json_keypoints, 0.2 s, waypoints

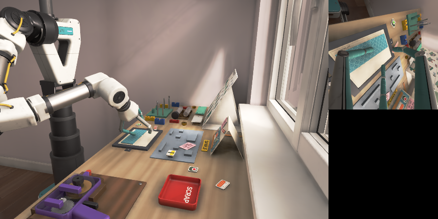R 419 44 45, -2 71 -70, 69 51 51, 68, tips 0 -41 199, 35 20 200, -35 20 199. Base. Camera 871 -794 395, -36 89 -27, 93 38 -1
{"arm": {"points": [421.6, -42.0, 129.2, 388.7, 21.0, 22.9, 449.8, 66.5, 67.5], "thumb": [0.0, -40.9, 199.4], "index": [34.6, 20.2, 199.8], "middle": [-35.2, 20.3, 199.4]}, "base": [0.0, 0.0, 0.000]}

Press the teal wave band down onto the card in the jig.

{"arm": {"points": [421.6, -41.6, 129.5, 387.9, 21.0, 23.0, 450.6, 66.5, 67.3], "thumb": [0.0, -43.7, 200.2], "index": [34.2, 19.6, 199.4], "middle": [-35.2, 20.4, 199.4]}, "base": [0.0, 0.2, 0.000]}
